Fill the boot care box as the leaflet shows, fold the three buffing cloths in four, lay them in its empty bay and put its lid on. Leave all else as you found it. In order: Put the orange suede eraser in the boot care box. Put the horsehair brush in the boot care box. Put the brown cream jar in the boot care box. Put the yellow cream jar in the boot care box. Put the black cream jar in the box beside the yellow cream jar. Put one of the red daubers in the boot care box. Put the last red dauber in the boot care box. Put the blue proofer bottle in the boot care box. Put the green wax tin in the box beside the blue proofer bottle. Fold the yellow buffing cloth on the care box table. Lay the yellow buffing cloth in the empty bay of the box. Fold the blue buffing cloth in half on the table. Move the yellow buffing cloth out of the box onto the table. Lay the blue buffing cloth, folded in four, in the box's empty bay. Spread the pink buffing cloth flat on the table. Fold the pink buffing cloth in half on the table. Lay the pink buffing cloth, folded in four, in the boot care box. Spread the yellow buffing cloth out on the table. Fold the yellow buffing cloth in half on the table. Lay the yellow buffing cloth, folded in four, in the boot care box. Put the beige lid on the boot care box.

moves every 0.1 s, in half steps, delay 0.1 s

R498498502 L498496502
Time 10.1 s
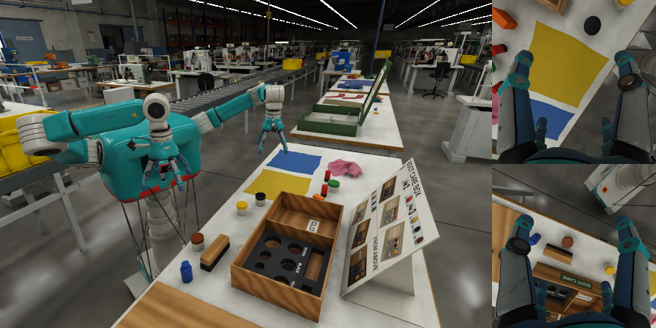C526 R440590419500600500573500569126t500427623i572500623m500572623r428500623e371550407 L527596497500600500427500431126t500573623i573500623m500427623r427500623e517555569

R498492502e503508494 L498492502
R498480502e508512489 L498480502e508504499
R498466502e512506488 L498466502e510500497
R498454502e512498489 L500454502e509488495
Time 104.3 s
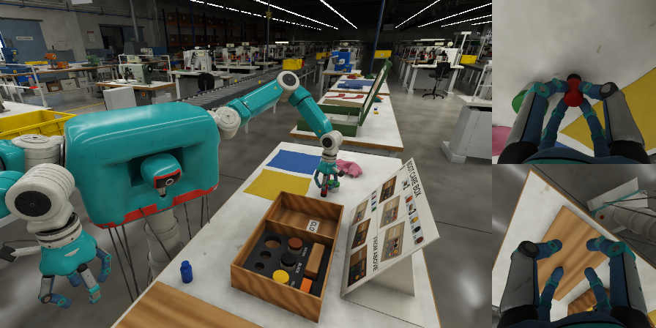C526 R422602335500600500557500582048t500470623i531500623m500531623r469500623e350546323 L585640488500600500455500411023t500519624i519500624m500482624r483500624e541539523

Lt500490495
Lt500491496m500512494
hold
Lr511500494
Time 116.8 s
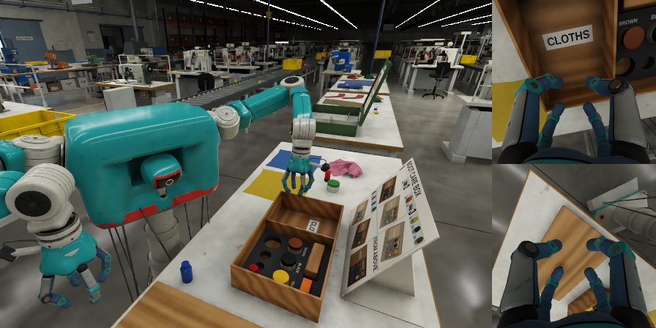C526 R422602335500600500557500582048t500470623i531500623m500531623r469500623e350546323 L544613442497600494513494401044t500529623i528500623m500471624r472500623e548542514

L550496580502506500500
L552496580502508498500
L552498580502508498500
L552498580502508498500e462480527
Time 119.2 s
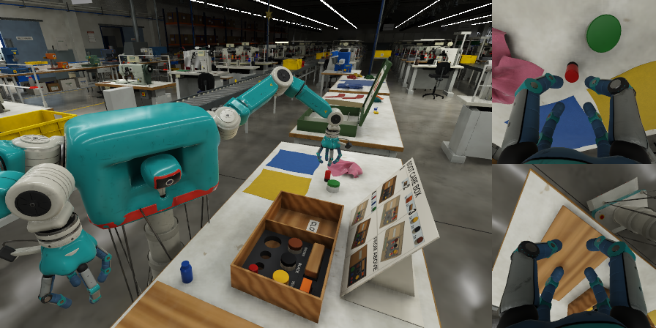C526 R422602335500600500557500582048t500470623i531500623m500531623r469500623e350546323 L597628522500600500488500401044t500529623i528500623m500471624r472500623e536535527

L498520500
L500510500
hold
hold
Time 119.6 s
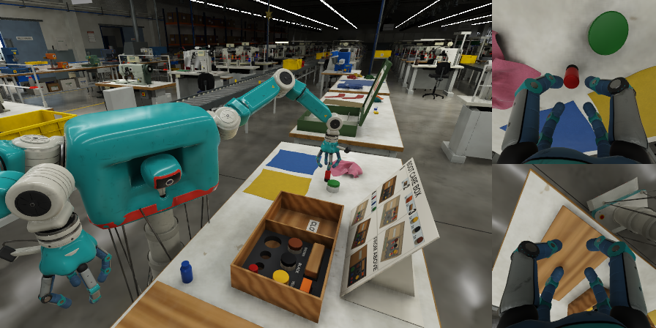C526 R422602335500600500557500582048t500470623i531500623m500531623r469500623e350546323 L598631522500600500488500401044t500529623i528500623m500471624r472500623e537537526

hold
L500504500t500499500i499500500m500501500r501500500
L502512500m500502500
L506520499t500495499i493500498m500507498r507500498
L506524499t500498500i498500500m500502500r502500500
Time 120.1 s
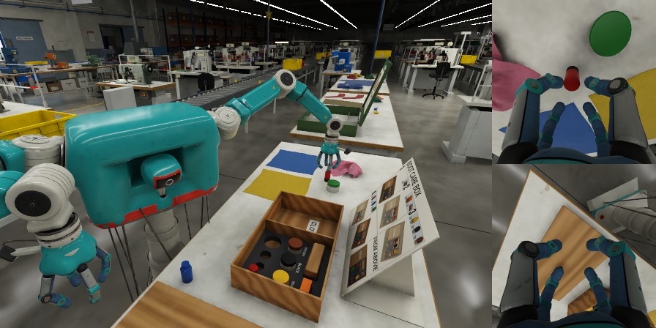C526 R422602335500600500557500582048t500470623i531500623m500531623r469500623e350546323 L598634522500600500489500401041t500527623i527500623m500473623r473500623e539538525

L504524501t500495499i494500498m500507498r506500498
L500522502t500500501i501500500m500499500r499500500
L500518502t500501500
L500512500i502500501r498500501
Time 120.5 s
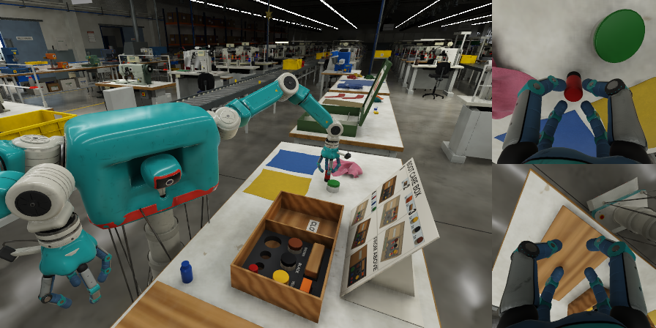C526 R422602335500600500557500582048t500470623i531500623m500531623r469500623e350546323 L599639522500600500488500401036t500525623i524500622m500476623r476500622e541541524

L500506500t500501500
hold
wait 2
Lt500495500i495500500m500504500r505500500
hold
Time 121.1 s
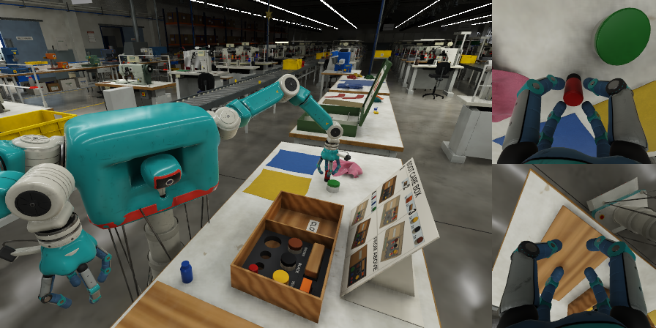C526 R422602335500600500557500582048t500470623i531500623m500531623r469500623e350546323 L599640522500600500489500401038t500526623i525500623m500475623r475500623e541541524

Lt500495500i495500500m500504500r505500500
Lt500495500i495500500m500504500r505500500
Lt500495500i495500500m500504500r505500500
Lt500495500i495500500m500504500r505500500
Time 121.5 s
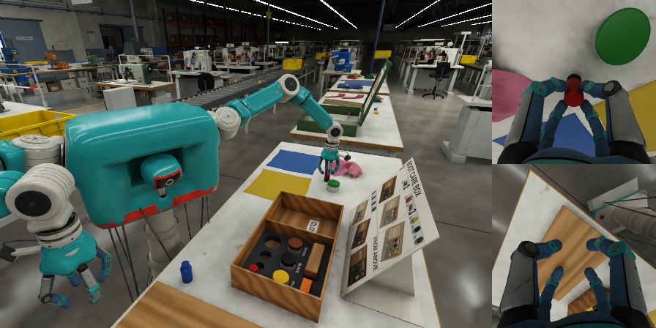C526 R422602335500600500557500582048t500470623i531500623m500531623r469500623e350546323 L599640522500600500489500401027t500519623i520500623m500479623r480500623e541541524

Lt500495500i495500500m500504500r505500500
Lt500498499i498500499m500501499r502500499
Lt500494497i491500496m500508497r509500496
Lt500490494i485500492m500514493r515500492
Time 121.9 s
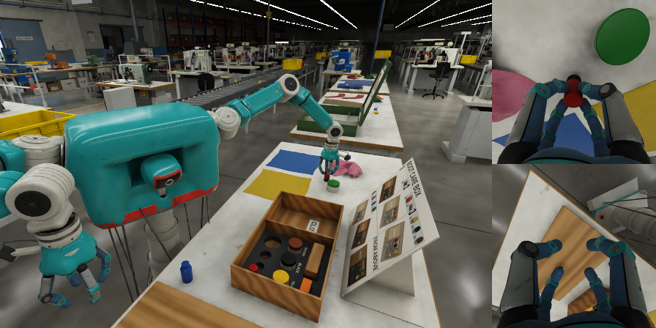C526 R422602335500600500557500582048t500470623i531500623m500531623r469500623e350546323 L599640522500600500489500401023t500517624i518500624m500481623r482500624e541541524

Lt500488494i482500491m500517492r517500491
Li483500491m500516492
hold
hold
hold
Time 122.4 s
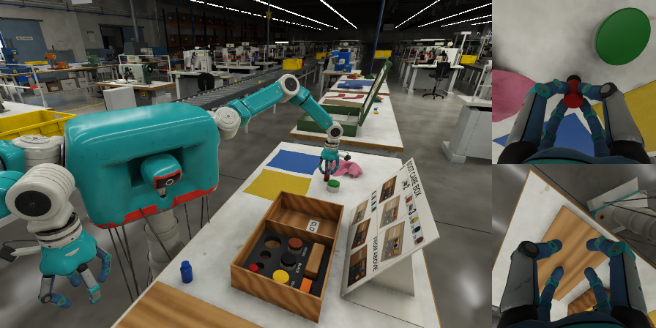C526 R422602335500600500557500582048t500470623i531500623m500531623r469500623e350546323 L599640522500600500489500401020t500516623i517500623m500482623r483500623e541541524

hold
L500488502
L500476502
L500462500
L498448500
L498434502
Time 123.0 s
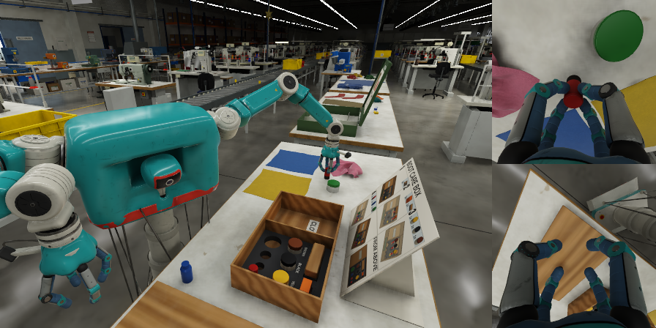C526 R422602335500600500557500582048t500470623i531500623m500531623r469500623e350546323 L599636522500600500488500401020t500516623i517500623m500482623r483500623e540539525

L500422500e471478522
L497412495498500502500
L490412486
L474430466500498500500
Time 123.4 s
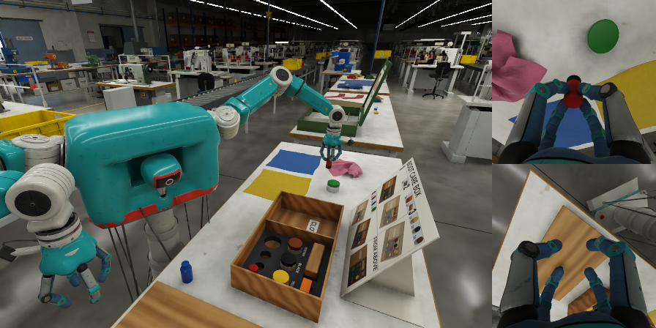C526 R422602336500600500557500582048t500470623i531500623m500531623r469500623e350546323 L598617521500600499488499401020t500516623i517500623m500482623r483500623e532533530

L461450444500494500500
L453474431500492500500
L450490424500492500500
L448498424500494500500
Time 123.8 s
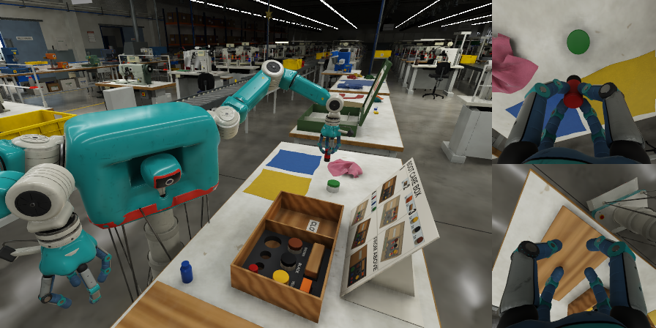C526 R422602335500600500557500582048t500470623i531500623m500531623r469500623e350546323 L590609508500600500493500400020t500516623i517500623m500482623r483500623e526527532

L448500424500494500500
L446498422500492502500e496498501
L446498422498492502500
L448498424498492500500
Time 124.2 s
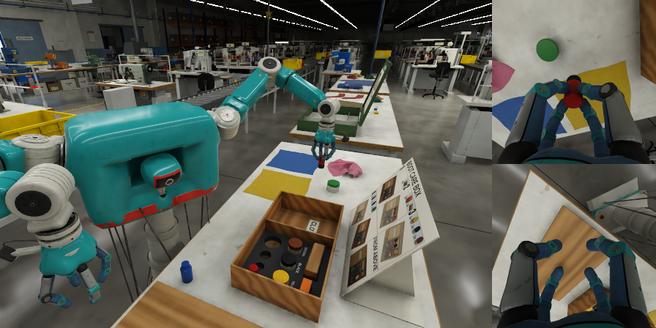C526 R422602335500600500557500582048t500470623i531500623m500531623r469500623e350546323 L579609494500600500497500400020t500516623i517500623m500482623r483500623e525526532

L448498424500492500500
L448498422500494500500
L448500424500494500500
L448500424498492502500
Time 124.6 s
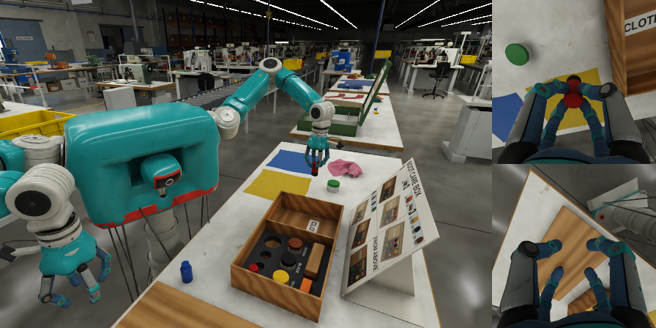C526 R422602335500600500557500582048t500470623i531500623m500531623r469500623e350546323 L567609475500600500503500400020t500516623i517500623m500482623r483500623e528527529

L448498424498492502500
L448498424500492500500
L446498422500492500500
L448498424498492500500
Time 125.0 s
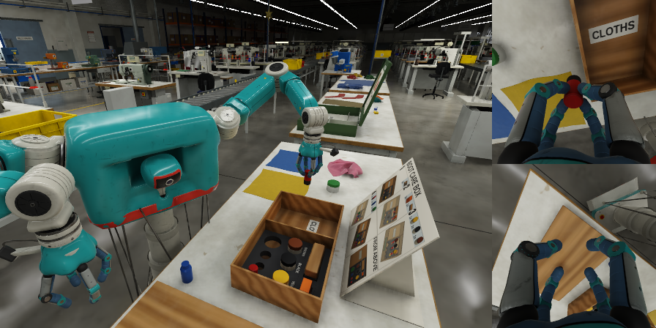C526 R422602335500600500557500582048t500470623i531500623m500531623r469500623e350546323 L555609458500600500508500400020t500516623i517500623m500482623r483500623e538533523

L448498424498492500500
L448498424500492500500
L448496422500492500500
L448498424500492502500e552548418
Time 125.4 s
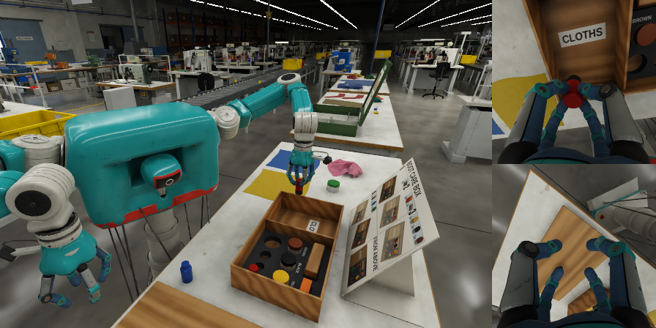C526 R422602336500600500557500582048t500470623i531500623m500531623r469500623e350546323 L545609443500600500513500401020t500516623i517500623m500482623r483500623e547541515

L448498424498492502500
L446498422498494500500
L446498424500494500500
L448498424500492500500
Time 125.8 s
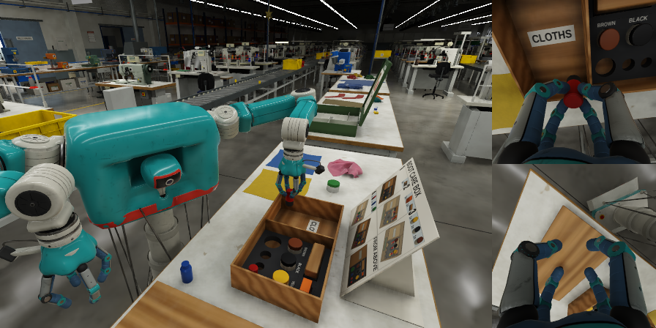C526 R422602335500600500557500582048t500470623i531500623m500531623r469500623e350546323 L533609427500600499518500402020t500516623i517500623m500482623r483500623e557551496

L448498424500492500500
L446498424498492500500e501518393
L446498424498492500500e494512396
L448496426500494500500e487516401
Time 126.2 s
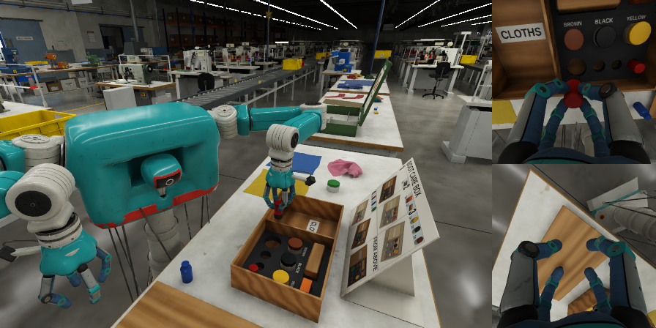C526 R422602335500600500557500582048t500470623i531500623m500531623r469500623e350546323 L522609410500600500524500403020t500516623i517500623m500482623r483500623e560558472

L449498428500494500500e482516409
L454506437498494500500
L463514448498494500500
R500498502 L475524462
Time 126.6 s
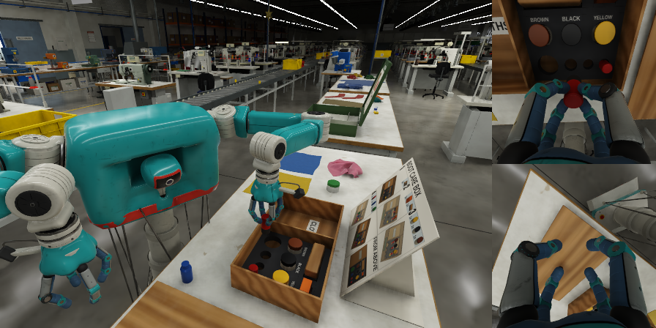C526 R422602335500600500557500582048t500470623i531500623m500531623r469500623e350546323 L511610394500600500529500404020t500516623i517500623m500482623r483500623e556561452

L483532475500498500500
L489536488
L493538495
L496540497
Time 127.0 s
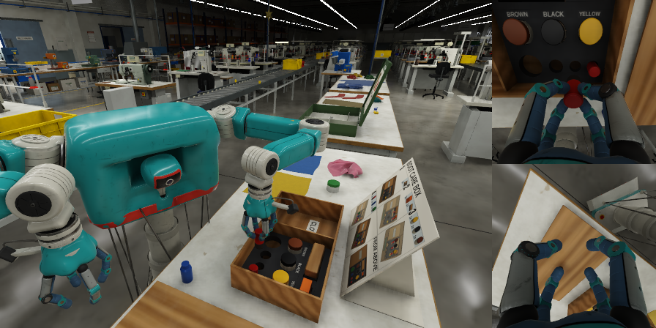C526 R422602335500600500557500582048t500470623i531500623m500531623r469500623e351546323 L507617388500600500531500405020t500516623i517500623m500482623r483500623e553566445

L500542500
L500542502
L498538502
L498530502
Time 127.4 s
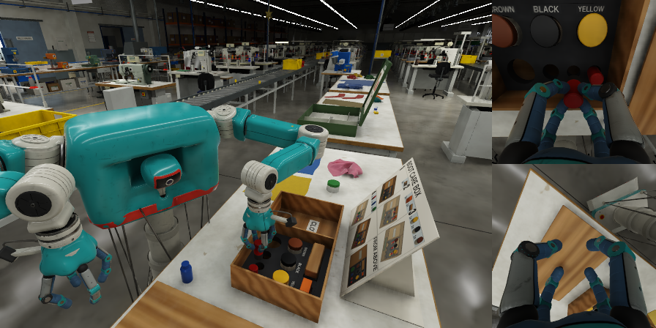C526 R422602335500600500557500582048t500470623i531500623m500531623r469500623e351546323 L506627388500600500531500405020t500516623i517500623m500482623r483500623e552572444

L500520502
L500508502
hold
hold
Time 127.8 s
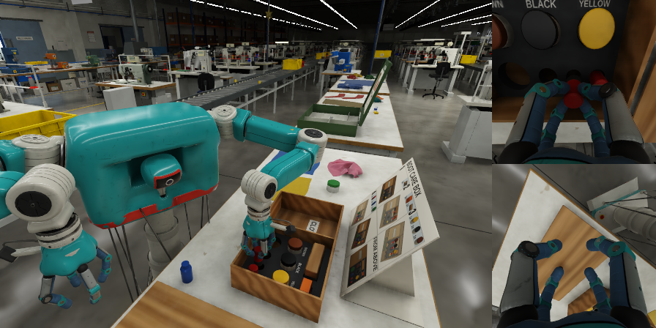C526 R422602335500600500557500582048t500470623i531500623m500531623r469500623e351546323 L506631388500600500531500405020t500516623i517500623m500482623r483500623e552574445

L500500500
L502502500
L502502500
L502502500
L502502500
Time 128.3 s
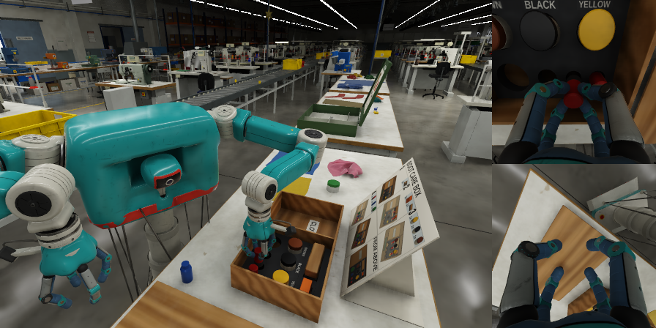C526 R422602335500600500557500582048t500470623i531500623m500531623r469500623e351546323 L507632387500600500531500405020t500516623i517500623m500482623r483500623e552574445

L502502500
hold
hold
hold
